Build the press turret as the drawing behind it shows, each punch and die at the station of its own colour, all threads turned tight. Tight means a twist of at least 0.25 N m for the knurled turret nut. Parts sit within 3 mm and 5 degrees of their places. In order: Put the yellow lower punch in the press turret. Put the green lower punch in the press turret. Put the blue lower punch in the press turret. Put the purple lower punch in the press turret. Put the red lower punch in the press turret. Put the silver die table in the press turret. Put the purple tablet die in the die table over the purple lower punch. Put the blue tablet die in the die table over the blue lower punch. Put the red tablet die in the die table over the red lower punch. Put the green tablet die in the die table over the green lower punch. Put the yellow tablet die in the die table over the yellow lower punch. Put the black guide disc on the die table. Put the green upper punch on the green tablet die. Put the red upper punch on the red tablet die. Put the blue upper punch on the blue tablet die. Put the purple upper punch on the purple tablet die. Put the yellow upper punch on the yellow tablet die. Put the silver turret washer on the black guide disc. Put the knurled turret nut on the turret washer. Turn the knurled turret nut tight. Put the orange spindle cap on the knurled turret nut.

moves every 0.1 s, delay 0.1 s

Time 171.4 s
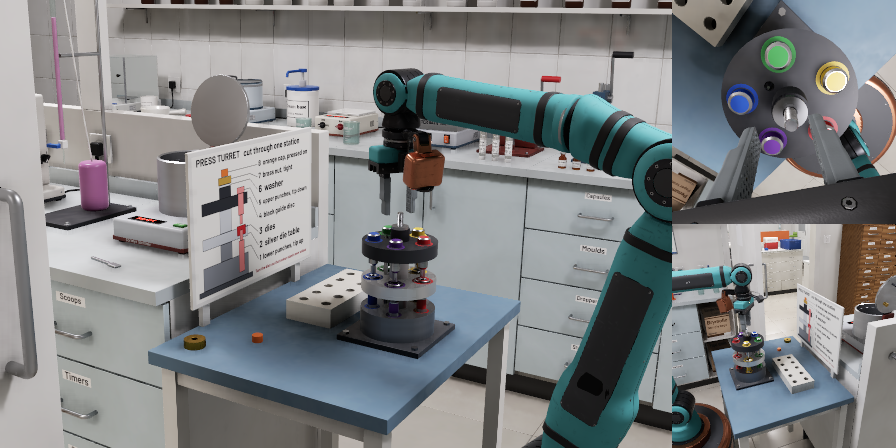C514 R529588636500600501592500539043

R452509454504490502500
R450523452505489503500
R449532453505488504500
R448537455505488504500
R446539460505488504500
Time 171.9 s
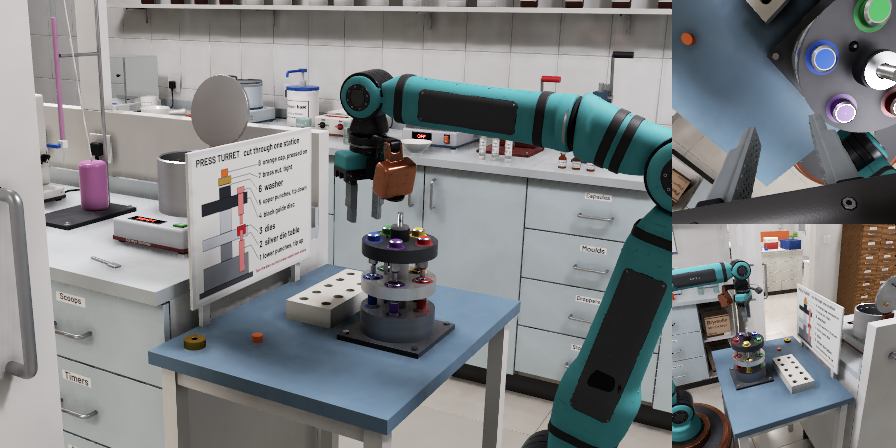C514 R512592620497600507587499549043

R444541464504488504500
R440540471504488505500
R438540479504488505519
R435539488504487505500
R433538497504487505500
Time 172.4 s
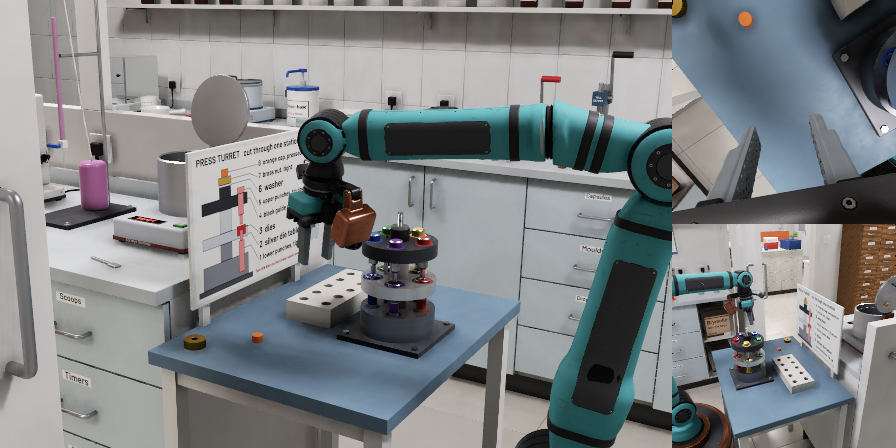C514 R489608607491599513578499563043

R432536506504488505500
R432533514504488506500
R432531521504488506500
R434531525504488506500
R435532528504488505500
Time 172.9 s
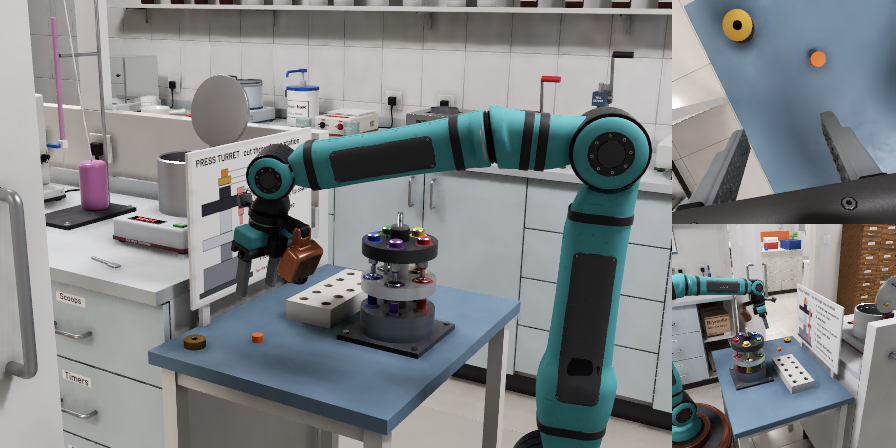C514 R461622609482597516566500575062

R438534528504489505500
R444536525503491505500
R454537521502494504500
R468533516
R481527511501498502500
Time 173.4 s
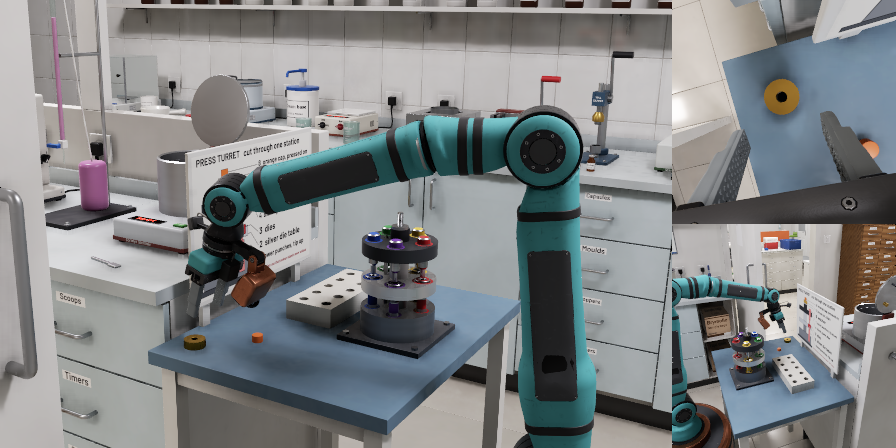C514 R437636619474595517555500584062

R492517506
hold
hold
R501499500500500500500
hold
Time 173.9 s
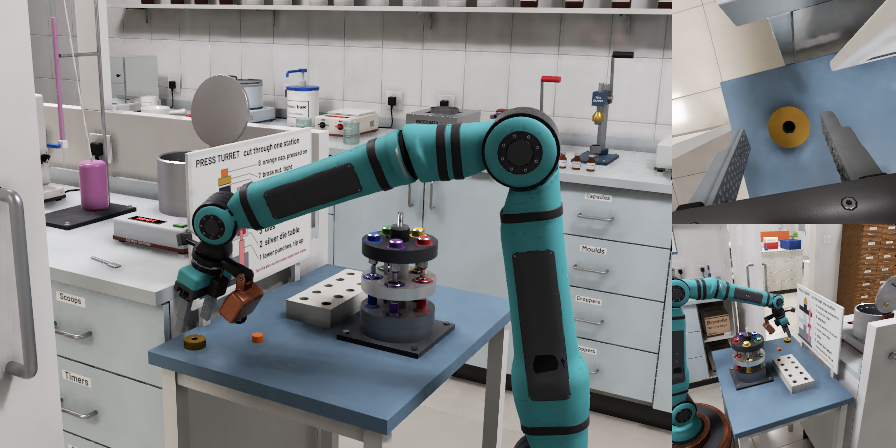C514 R432644622472594518553500585062

hold
R502507501
R502515502
R502521502
R501522501
R501519500
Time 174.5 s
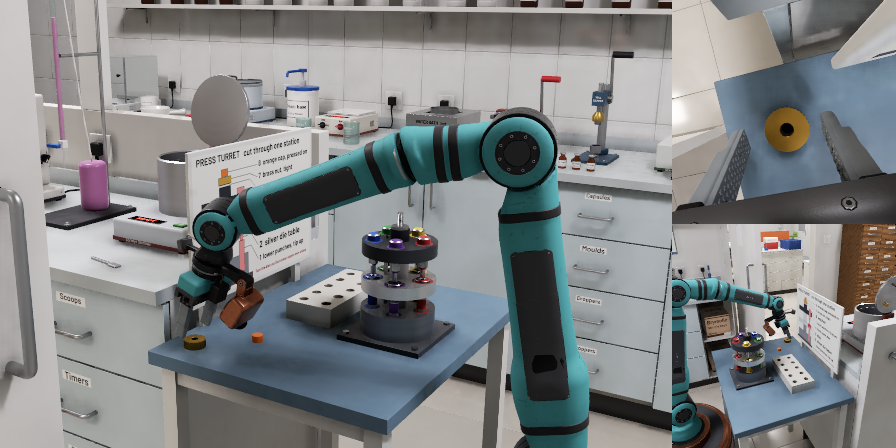C514 R432648623472595518553500585062

R501515500
hold
hold
R502500500
R502499500500500500460
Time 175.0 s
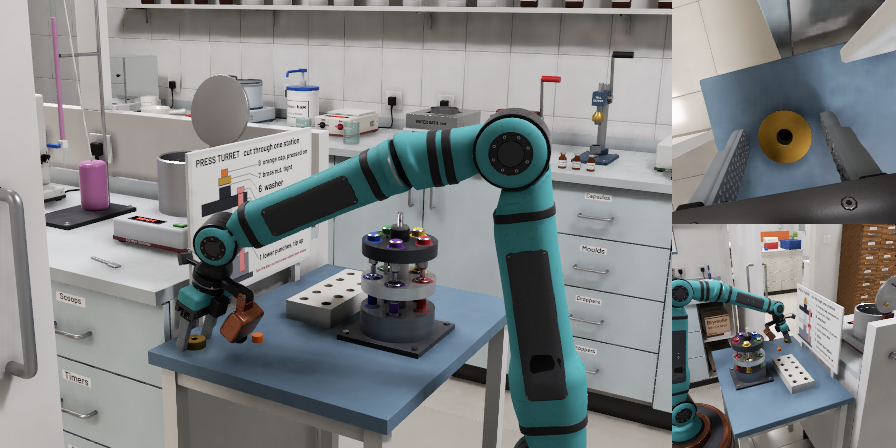C514 R432654623473595518553500585062

R501499500500500500460
R501498500500500500460
R501498500500500500490
R501497500500500500490
R501491500500500500490
R501483500
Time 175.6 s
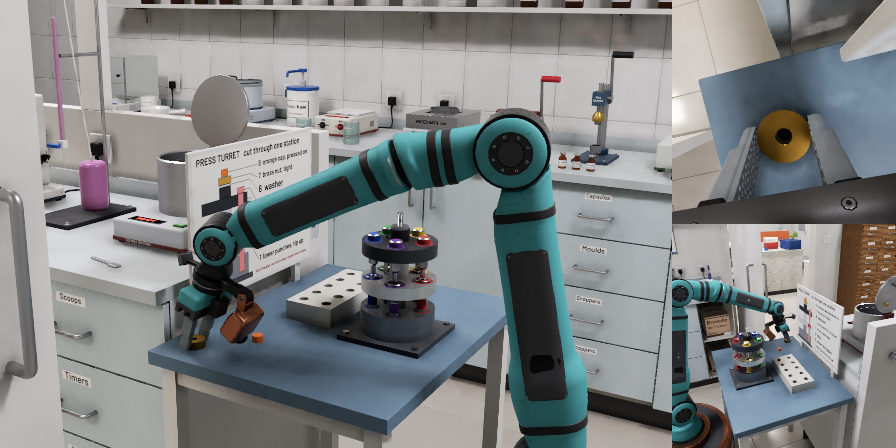C514 R432654623473595518553500585041

R502474500
R502471500
R501477500
hold
hold
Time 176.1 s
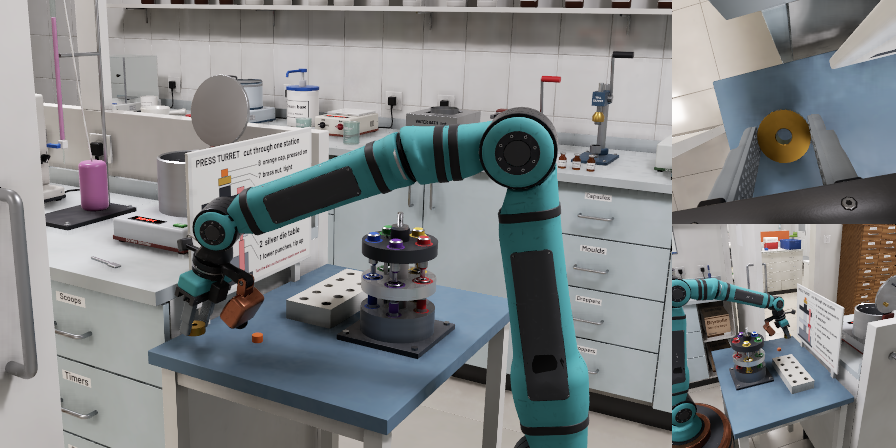C514 R432646623473595517553500585041

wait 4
R502497500
R502497501
hold
hold
hold
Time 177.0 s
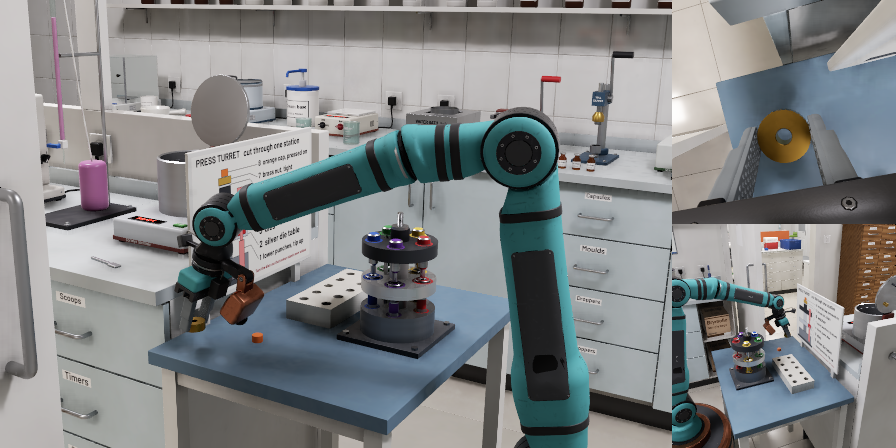C514 R432644623473595517553500585041

R504487498
R509475495499501500500
R523464487499504501500
R538459479500507501500
R552461474500510500500
